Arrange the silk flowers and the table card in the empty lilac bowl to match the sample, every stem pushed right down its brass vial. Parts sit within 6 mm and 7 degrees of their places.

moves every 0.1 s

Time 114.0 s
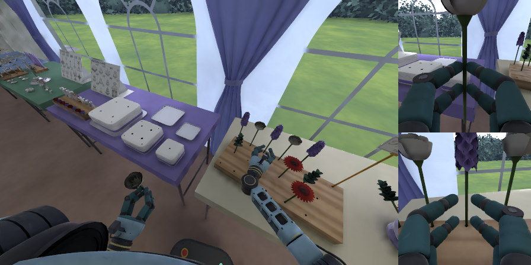C546 R587639351560502580580503440016t519484631i519516631m481516631r481484631e579614238 L452622294521494598598500479002t519509631i519491632m481491631r481510631e381576242

hold
hold
hold
hold
R504500504
R508501509
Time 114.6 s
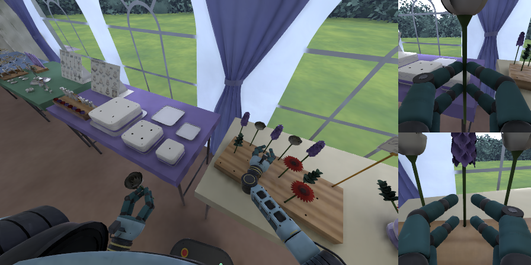C546 R588640353561502580579503439016t519484631i519516631m481516631r481484631e578614240 L452622294521494598598500479002t519509631i519491632m481491631r481510631e381576242

R512501514499500500500
R513501517
R513500517
R513500515
R510500511
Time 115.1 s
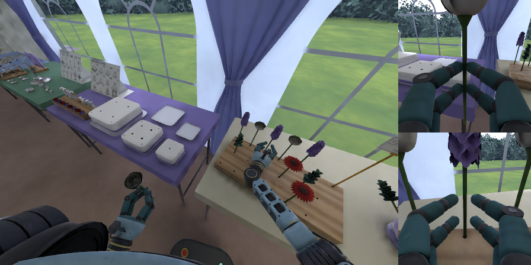C546 R592640358561503579579502439016t519484631i519516631m481516631r481484631e577612245 L452622294521494598598500479002t519509631i519491632m481491631r481510631e381576242

R508500508
hold
hold
R501499500
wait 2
Rt500505500i500494500m500495500r500506500
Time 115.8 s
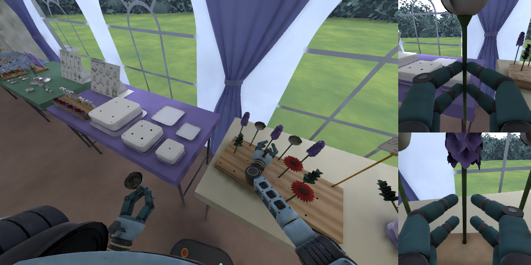C546 R594640361561503580579502439016t519484631i519516631m481516631r481484631e577611247 L452622294521494598598500479002t519509631i519491632m481491631r481510631e381576242

hold
Rt500505500i500494500m500495500
Rt500505500i500494500m500495500r500506500
Rt500505500i500494500m500495500r500506500
Rt500501500i500499500m500495500r500501500
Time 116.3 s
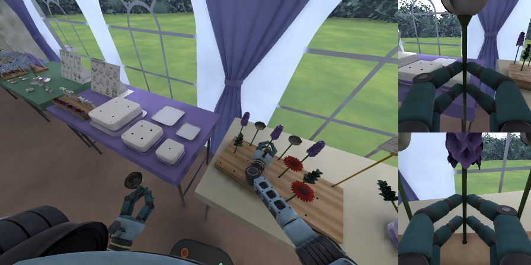C546 R594640361561503580579502439003t519491632i519510632m481510631r481490632e577611247 L452622294521494598598500479002t519509631i519491632m481491631r481510631e381576242

Rt500503498i500494497m500496498r500505497
Rt500504498i500493496m500495497r500506497
Rr500507497
hold
Ri500494498
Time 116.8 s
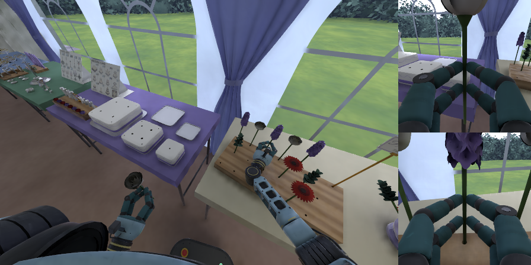C546 R594640361561503580579502439002t519491631i519509631m481509631r481491631e577611247 L452622294521494598598500479002t519509631i519491632m481491631r481510631e381576242

hold
hold
R500495499 L510498498499501501500
R500490499 L521496498498501501500
R501483499 L538493502497502502500
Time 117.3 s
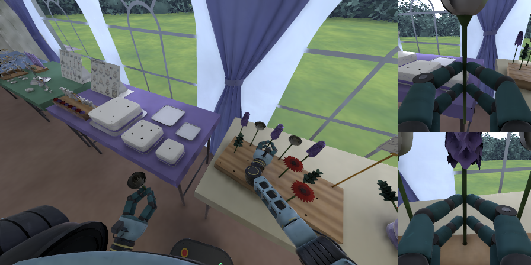C546 R594639361561503580579502439002t519491631i519509632m481509631r481491631e578611247 L456621293522496597598500478002t519509631i519491632m481491631r481510631e382577241

R501477499 L549491505497503502500
R502472499e509499494 L548492507497504502500
R501471499 L538494507
R501472499 L524496505
R499475497
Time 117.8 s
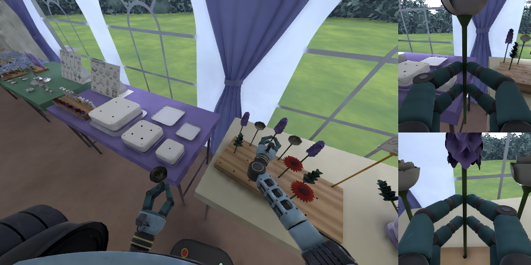C546 R594629361561504579579502439002t519491631i519509632m481509631r481491631e580611245 L470619296525499597597501475002t519509631i519491632m481491631r481510631e388587235

R493479490502498500500
R485483481503495500500
R474488467504493500500
R465491456504492500500e510507460
R458494448504492501500e509506456
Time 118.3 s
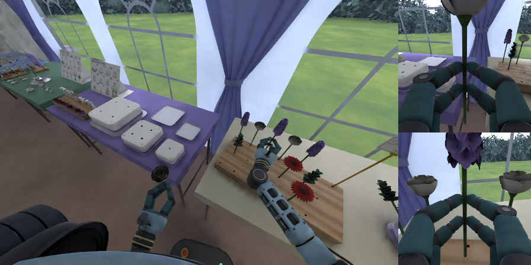C546 R586623351555501584584505445002t519491631i519509632m481510631r481491631e583614235 L471619296525499597597501475002t519509631i519491632m481491631r481510631e388588235

R456495444504492501500 Lt500497498i500507497m500506497
R455497442504492501500 L500500499
R455498440504492501500
R456499440504493501500
R457500439504492501500e505496460
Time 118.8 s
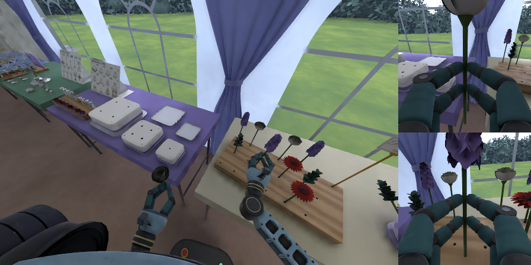C546 R568622328545498589589508455002t519491631i519509632m481510631r481491631e585615217 L471619297525499597597501475002t519510631i519492631m481492631r481510631e388588235

R458500439504492501500e507493462
R459501438504491502500e508491464
R460501438504491502500e507489465
R461501438504490502500e507488467
R462501439504490503500e507487470
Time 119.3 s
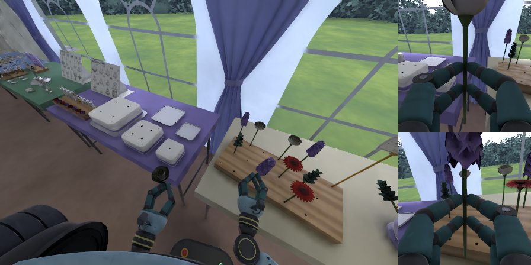C546 R552622304534495594594512467002t519491631i519509632m481510631r481491631e588611203 L471619297525499597597501475002t519510631i519492631m481492631r481510631e388588235

R465501442504490503500
R472501452503492502500
R479500464502494501500
R487500479501496501500
hold
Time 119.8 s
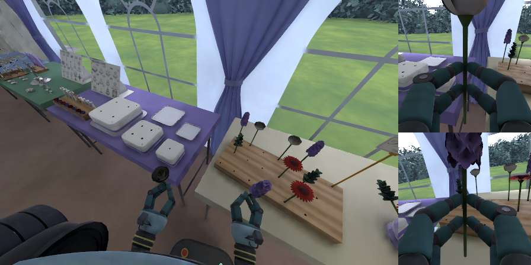C545 R542622289525493597596516476002t519491631i519509632m481510631r481491631e590607195 L471619297525499597597501475002t519510631i519492631m481492631r481510631e388588235

hold
hold
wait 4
R501501501
hold
hold
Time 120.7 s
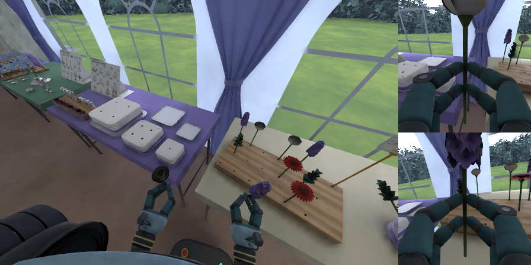C545 R542623288524493597596516477002t519491631i519509632m481510631r481491631e590607195 L471619297525499597597501475002t519510631i519492631m481492631r481510631e388588235

hold
R500500500
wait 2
B500498499
B501494497
B501487494
B502479490
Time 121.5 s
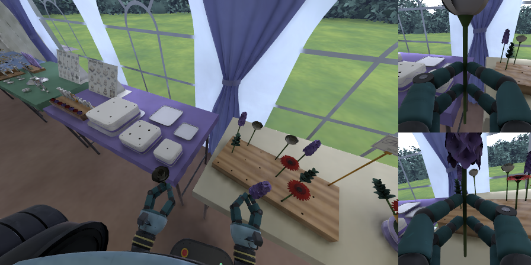C546 R542623288524493597596515477002t519491631i519509632m481510631r481491631e590607195 L472619296525499597597501475002t519510631i519492631m481492631r481510631e388588235

B502471487
B503465484
B503459481
Lt500497500m500505499 B504453478
B504448475
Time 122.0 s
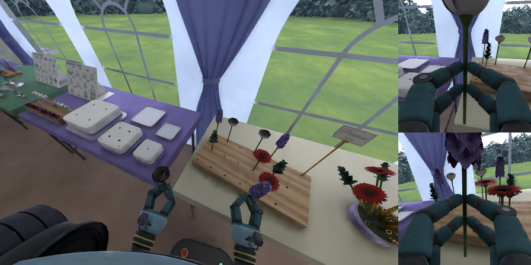C546 R542623288524493597596516477002t519491631i519509632m481510631r481491631e588607196 L471619297525499597597501475002t519510631i519492631m481491631r481510631e386588234

B504443473
B504439471
B504435470
B504432468
B504430467
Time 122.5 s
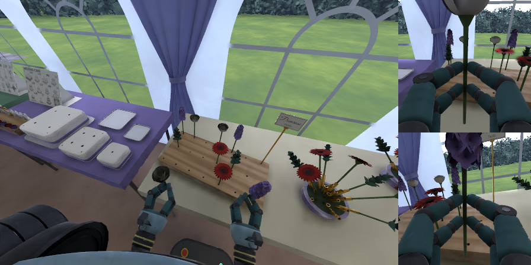C546 R542623288524493597596516477002t519491631i519509632m481510631r481491631e587607196 L471619297525499597597501475002t519510632i519492631m481492632r481510631e385588234

B505428466
B505427466
B505427466
B504428466
B504430467
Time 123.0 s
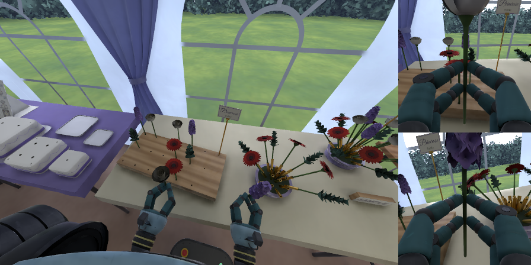C546 R542623288524493597596516477002t519491631i519509632m481510631r481491631e586607196 L471619296525499597597501475002t519510632i519492631m481492632r481510631e384588234

B504432468
B505435469
B504438471
Lt500496498i500505498m500505497 B504442473
B504447475
